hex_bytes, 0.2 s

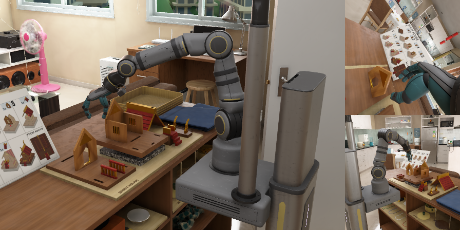R -268 515 1345, -7 99 11, -100 -7 1, 38, tips 13 14 105, 20 64 106, 5 65 105. Base. Camera 728, 0 36 93, 100 0 0

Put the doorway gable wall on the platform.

86C88382E85584B9DB88E800800800800800800800800800800800800
